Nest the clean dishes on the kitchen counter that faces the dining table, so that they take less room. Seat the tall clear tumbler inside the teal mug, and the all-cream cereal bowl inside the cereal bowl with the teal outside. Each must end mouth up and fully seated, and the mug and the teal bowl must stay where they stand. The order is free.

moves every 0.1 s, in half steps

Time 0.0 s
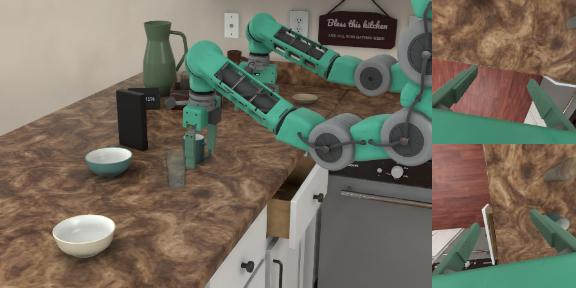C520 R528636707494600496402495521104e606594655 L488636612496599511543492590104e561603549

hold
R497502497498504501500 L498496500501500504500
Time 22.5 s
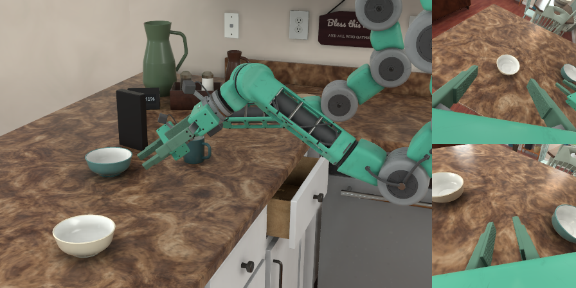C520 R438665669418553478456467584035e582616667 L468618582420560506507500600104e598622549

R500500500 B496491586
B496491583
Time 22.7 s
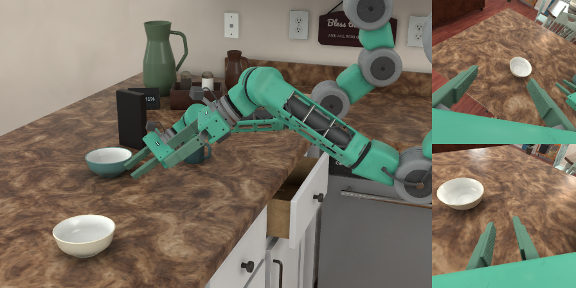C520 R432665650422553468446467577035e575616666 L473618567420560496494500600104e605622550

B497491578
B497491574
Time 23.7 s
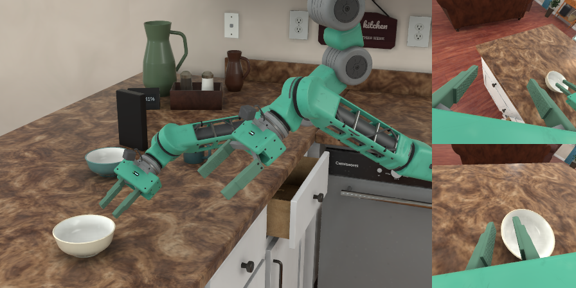C520 R429665592438553442422467553035e557616657 L496618529427560468459500591104e626622560

hold
hold
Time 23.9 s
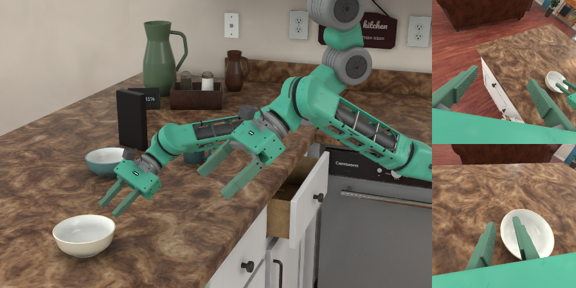C520 R429665592438553442422467553035e557616657 L495618529427560468460500591104e626622560

hold
R500510500
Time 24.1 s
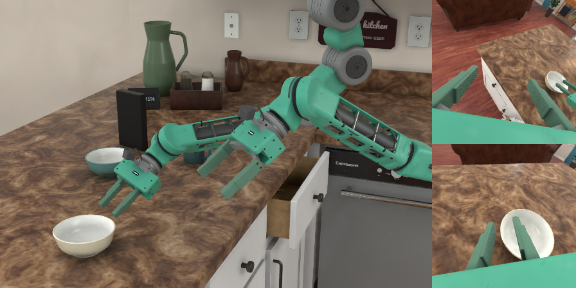C520 R429665592438553442422467553035e557616657 L495618529427560468460500591104e626622560

R500522500
R499542498
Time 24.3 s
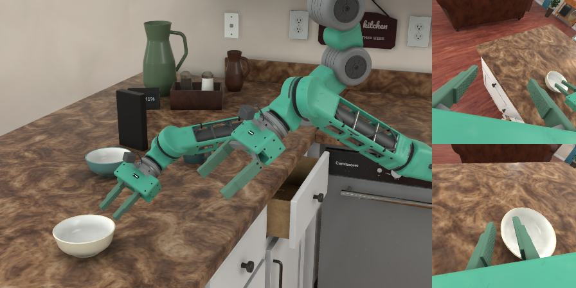C520 R429668592438553442422467553035e556616657 L495618529427560468460500591104e626622560

R493554494
R488560489
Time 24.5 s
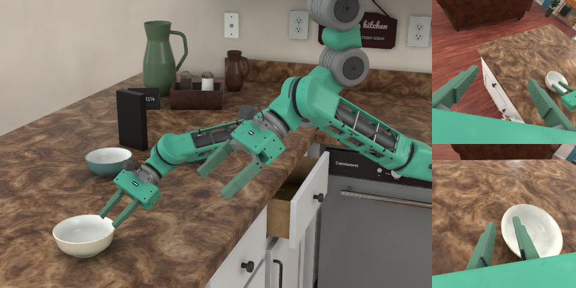C520 R428674592438553442422467553035e555617657 L495618529427560468460500591104e626622560

R483552485
R483540485
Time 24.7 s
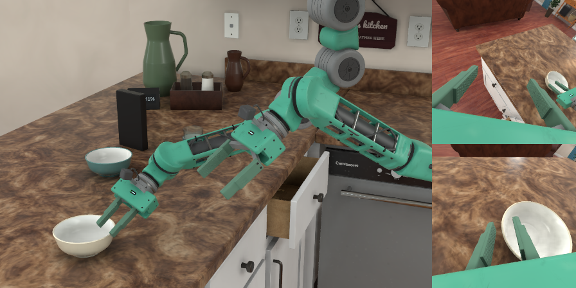C520 R426679590438553442422467553035e552617656 L495618529427560468460500591104e626622560

R488532489
R492526492
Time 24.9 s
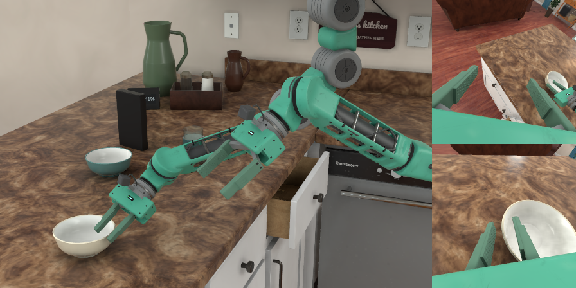C520 R425681589438553442422467553035e549617655 L495618529427560468460500591104e626622560

R493522494
R495512497
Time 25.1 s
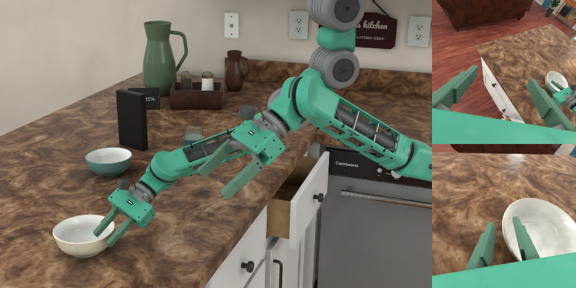C520 R424683588438553442422467553035e548617654 L495618529427560468460500591104e626622560

hold
hold
hold
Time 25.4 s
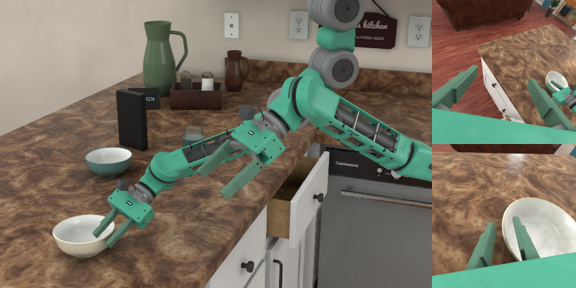C520 R424684589438553442422467553035e547617654 L495618529427560468460500591104e626622560

R500500500
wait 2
R500500500500500498466
hold
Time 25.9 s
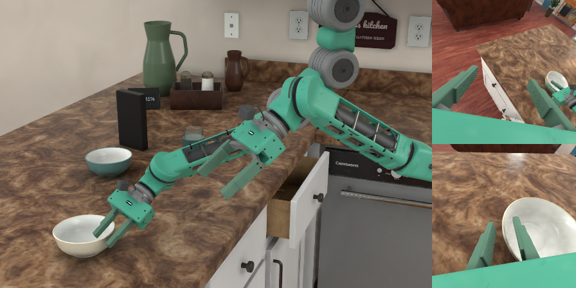C520 R424684588438554442422468553035e547617654 L495618529427560468460500591104e626622560

hold
hold
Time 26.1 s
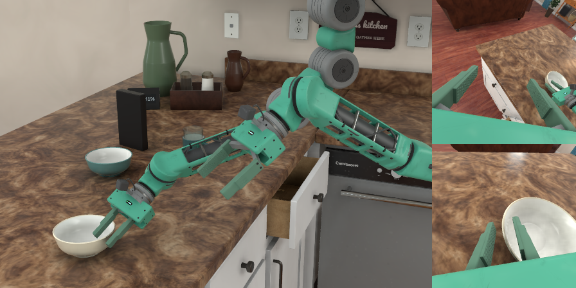C520 R424684589438554442422468553033e547617654 L495618529427560468460500591104e626622560

hold
hold
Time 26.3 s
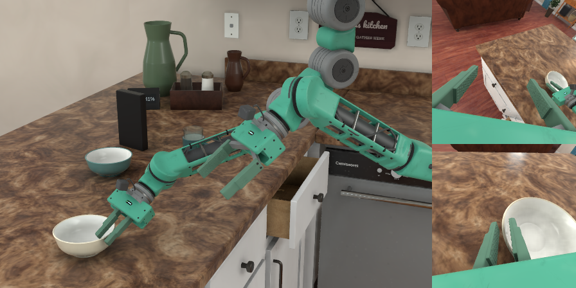C520 R424684589438554442422468553017e547617654 L495618529427560468460500591104e626622560

hold
hold
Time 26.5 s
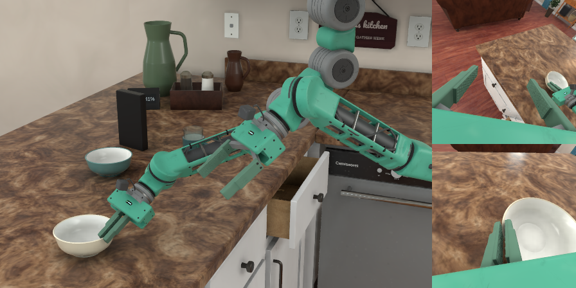C520 R424684589439554442422468553007e547617654 L495618529427560468460500591104e626622560

hold
hold
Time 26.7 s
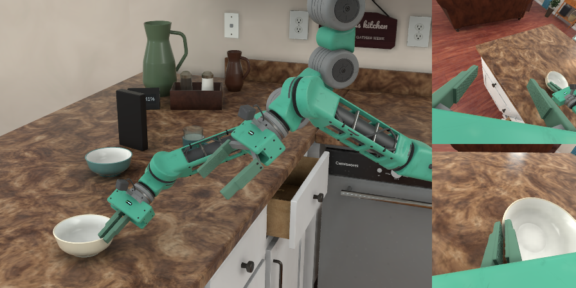C520 R424684588439554442422468553007e547617654 L495618529427560468460500591104e626622560

hold
hold
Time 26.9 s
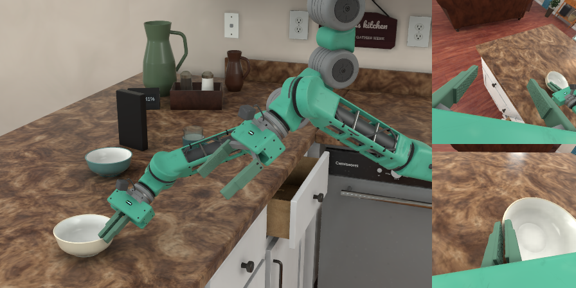C520 R424684588439554442422468553006e547617654 L495618529427560468460500591104e626622560

hold
hold
R500486500
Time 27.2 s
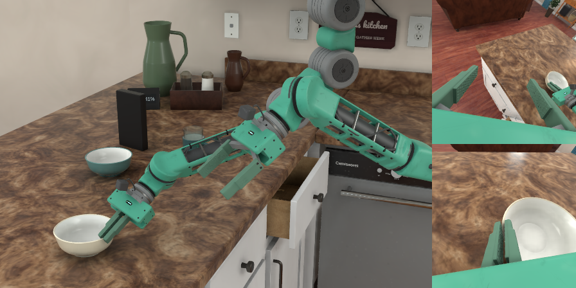C520 R424684588439554442422468553006e547617654 L495618529427560468460500591104e626622560

R500472502
R496446507501504502500
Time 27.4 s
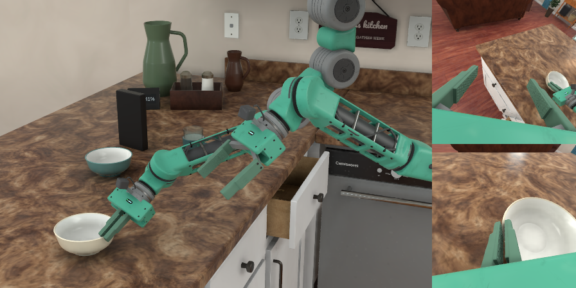C520 R425682589439554442422468553006e548617654 L495618529427560468460500591104e626622560

R493430519501508502500
R492412533501514502500
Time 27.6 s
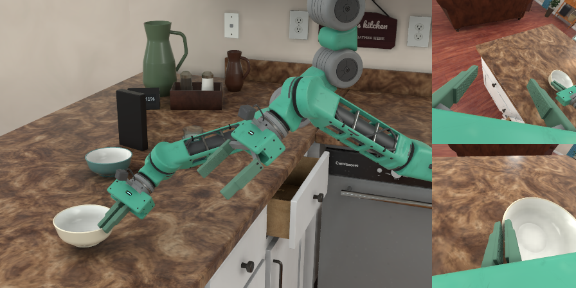C520 R424676590437554444423468555006e550616655 L495618529427560468460500591104e626622560

R489404551500518502500
R486412573500520502500
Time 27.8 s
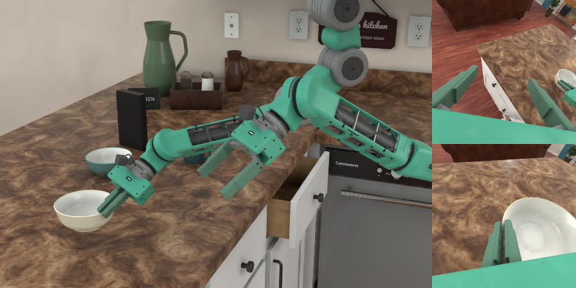C520 R423667595434554448427468560006e553614656 L495618529427560468460500591104e626622560

R482432595501520502500
R480458612501520502500
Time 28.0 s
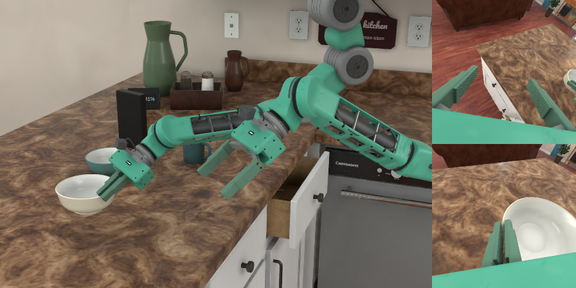C520 R422660603430554453431468565006e556613658 L495618529427560468460500591104e626622560

R478476618501520502500
R480492621501518502500
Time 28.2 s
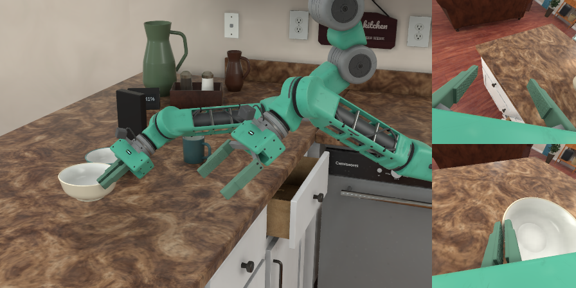C520 R420657615427554457435468569006e558613660 L495618529427560468460500591104e626622560

R479496623501518502500
R480500621501518502500
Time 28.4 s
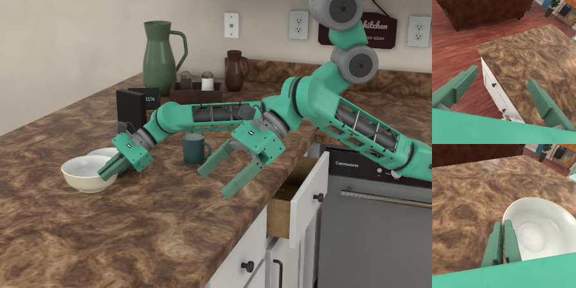C520 R418657627425554462440468573006e559613662 L495618529427560468460500591104e626622560

R480498621501520502500
R479498623501520502500
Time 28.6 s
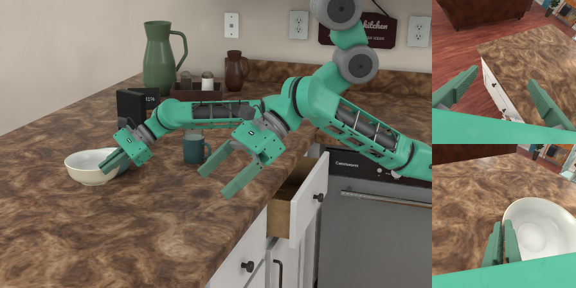C520 R416657638422553467445467577006e560613663 L495618529427560468460500591104e626622560

R481498623502520500500
R482498621502518500500
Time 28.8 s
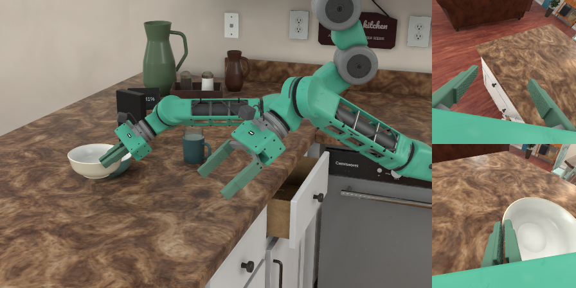C520 R415657650420553472450468580006e559613665 L495618529427560468460500591104e626622560

R481498623502518500500
R481500623502518500500
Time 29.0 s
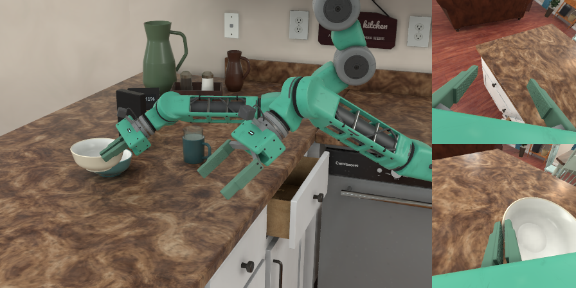C520 R413657662419553476455467583006e558613666 L495618529427560468460500591104e626622560

R481498623501520502500
R481496623501520502500
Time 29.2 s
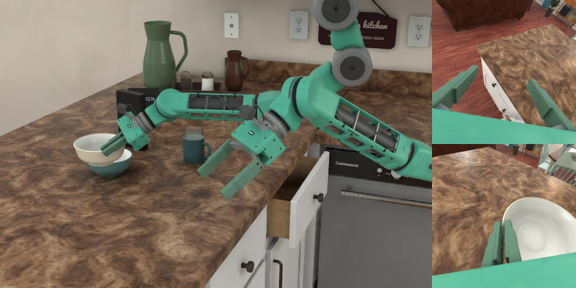C520 R411657674417553482460467586006e556613668 L495618529427560468460500591104e626622560

R481498623502518500500
R481500623502516500500
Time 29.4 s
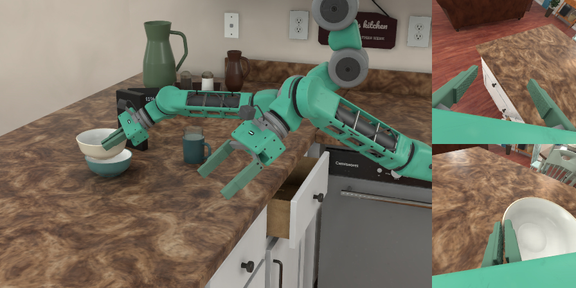C520 R410657686416553487465468588006e553612670 L495618529427560468460500591104e626622560

R482502621504516501500
R485508614502518500500
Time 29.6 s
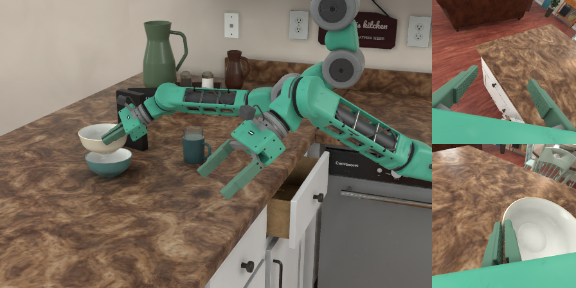C520 R408657698416553491470467590006e550611673 L495618529427560468460500591104e626622560

R486510604502518500500
R489510576502514500500
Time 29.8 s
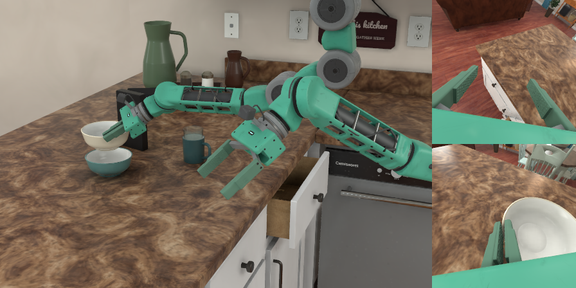C520 R406658709415553496475467591006e547611676 L495618529427560468460500591104e626622560

R494508548502510500500
R498506522502506500500
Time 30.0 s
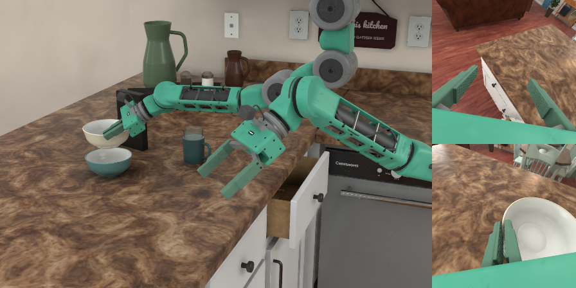C520 R406659714415553499479467592006e545610678 L495618529427560468460500591104e626622560

hold
hold
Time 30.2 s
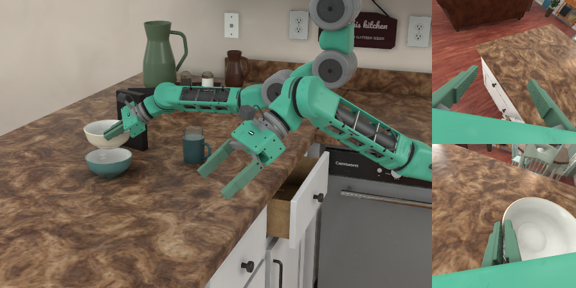C520 R406660715415553500480467592006e545610678 L495618529427560468460500591104e626622560

R498496500
hold
R498498500504500501500
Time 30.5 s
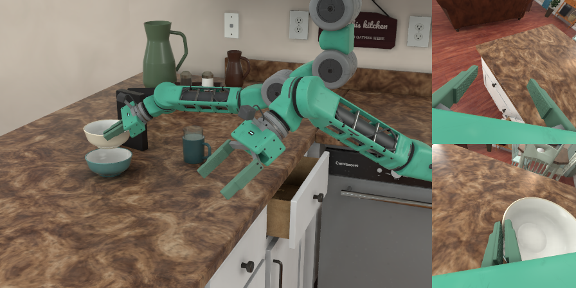C520 R406660715415553500480467592006e545610678 L495618529427560468460500591104e626622560

R500498500
hold
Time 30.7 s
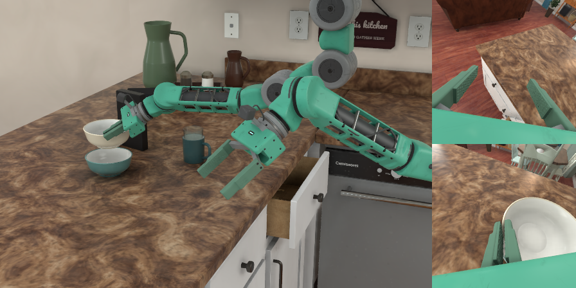C520 R406660715415553501480466592006e545610678 L495618529427560468460500591104e626622560

hold
R498506500498500501500
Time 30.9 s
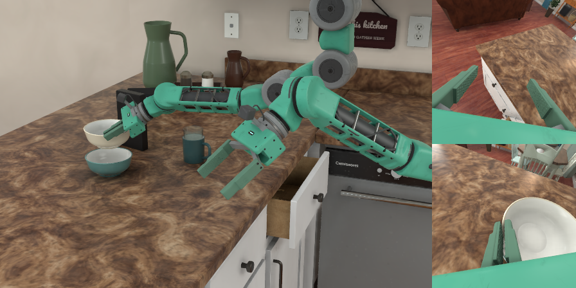C520 R406660715415553501480466592006e545610678 L495618529427560468460500591104e626622560

R498520500494500500500
R498542500
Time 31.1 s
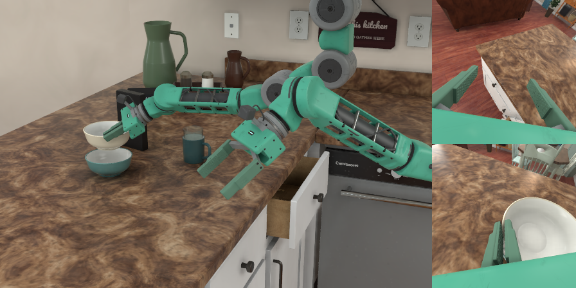C520 R405661715415553500480468593006e544610678 L495618529427560468460500591104e626622560

R500556500498500501500
R500564500
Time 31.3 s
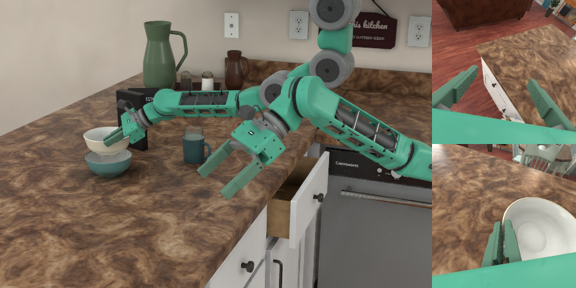C520 R405667715415553499480470593006e543611679 L495618529427560468460500591104e626622560

R501562502500500500500
R500548502
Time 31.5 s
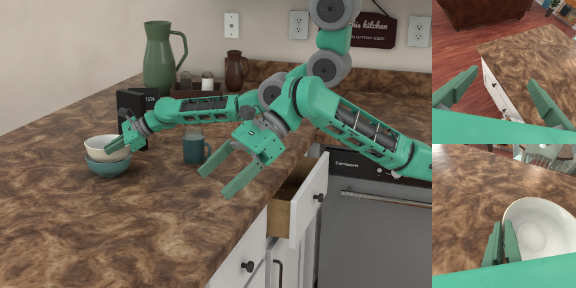C520 R405673715415553498480470593006e542612679 L495618529427560468460500591104e626622560

R500532502
R500522500
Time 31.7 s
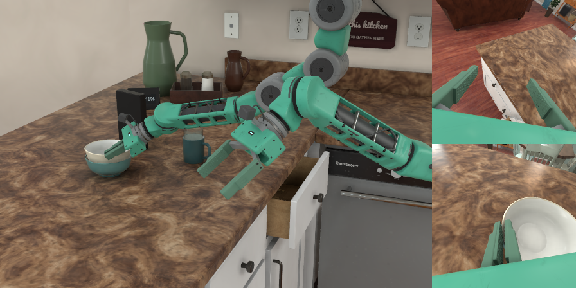C520 R405677715415553498480470593006e541613680 L495618529427560468460500591104e626622560

R500518500
hold
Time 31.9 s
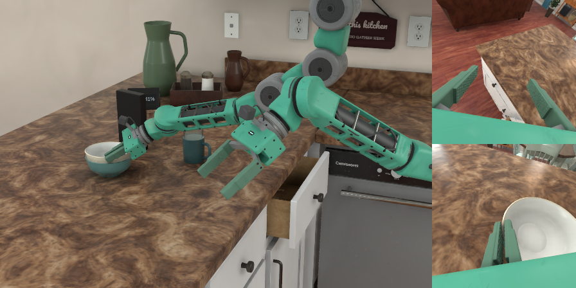C520 R405679715415553498480470593006e540613680 L495618529427560468460500591104e626622560

R502506500
hold
hold
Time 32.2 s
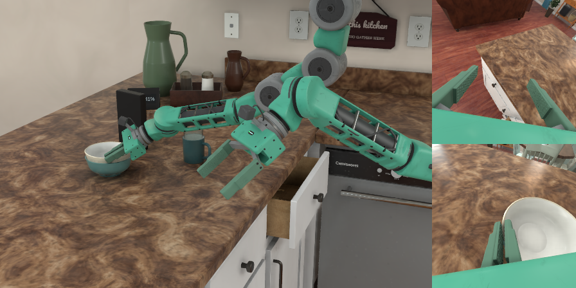C520 R405679715415553499479469593006e540613680 L495618529427560468460500591104e626622560

R500500500502500500500
hold
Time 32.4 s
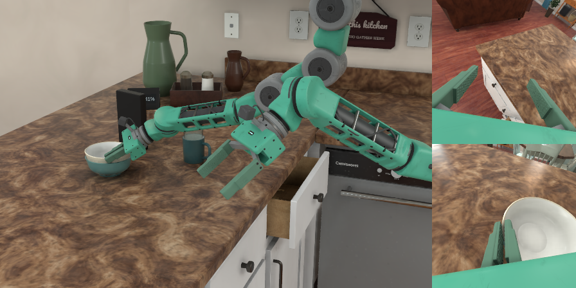C520 R405679715415553499479469593006e540613680 L495618529427560468460500591104e626622560

R500498500
hold
R500498500502500500500
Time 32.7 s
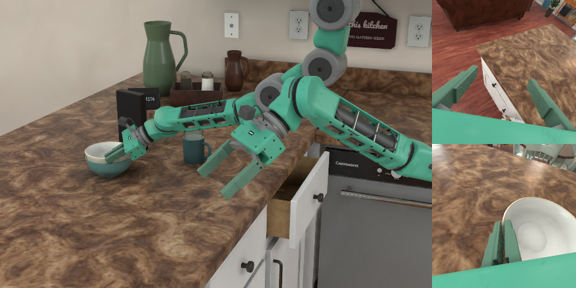C520 R405679715415553499479469593006e540613680 L495618529427560468460500591104e626622560

hold
hold
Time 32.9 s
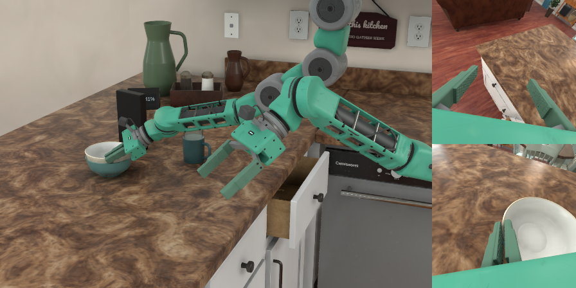C520 R405679715415553499479468593006e540613680 L495618529427560468460500591104e626622560

hold
R500498500500500500510
R498498501500500500509
hold
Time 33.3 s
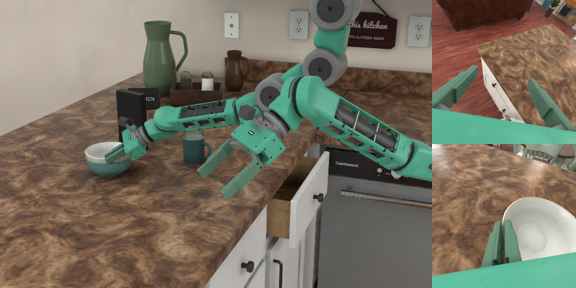C520 R405679715415553499479469593006e540613680 L495618529427560468460500591104e626622560

hold
R500500500
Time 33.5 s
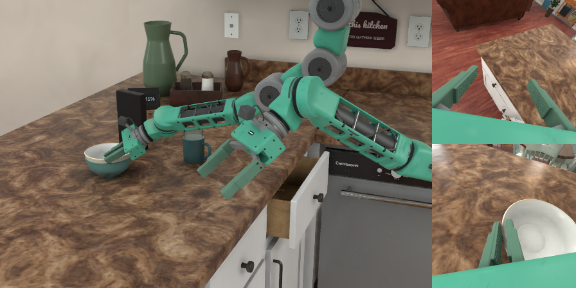C520 R405679715415553499479469593015e540613680 L495618529427560468460500591104e626622560

R502504499
hold
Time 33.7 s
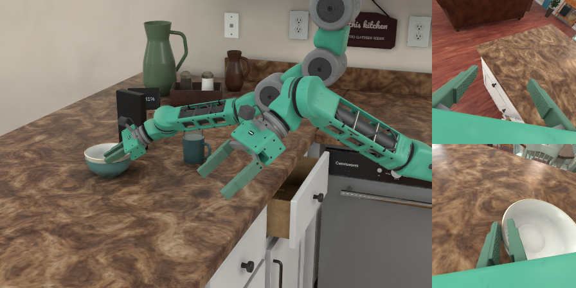C520 R405679715415553499479468593015e540613680 L495618529427560468460500591104e626622560

hold
R500498500500500500540
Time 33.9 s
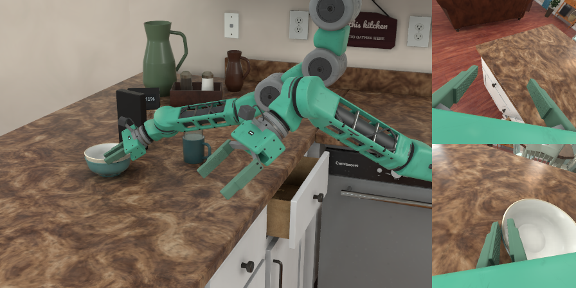C520 R405679715415553499479468593015e540613680 L495618529427560468460500591104e626622560

R503488497496500501540
R510474492496502501540
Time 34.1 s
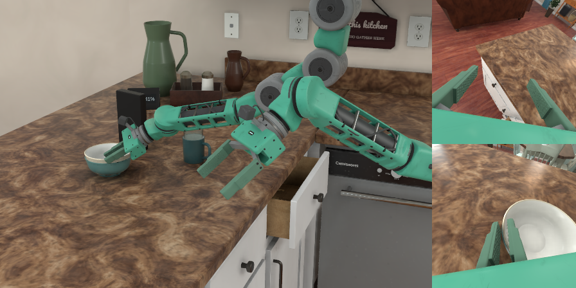C520 R406678715415553498480470593015e541613680 L495618529427560468460500591104e626622560

R523452489494502499540
R540438488491504496540
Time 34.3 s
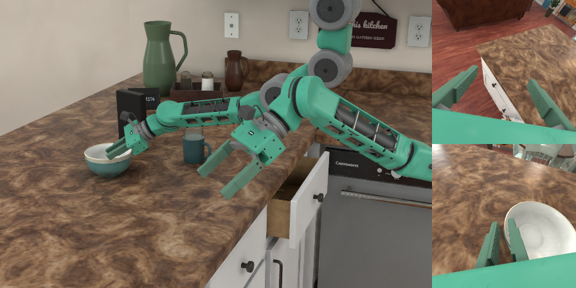C520 R408673713415553498480471594021e544613678 L495618529427560468460500591104e626622560

R565434496479508495540
R588444504469514492540
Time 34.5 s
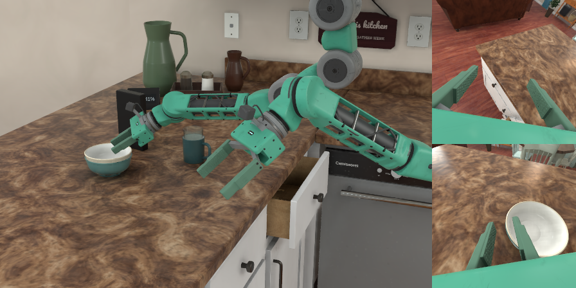C520 R415666713416555497483479596038e550612676 L495618529427560468460500591104e626622560

R601452509465516491540
R595454510468514490540
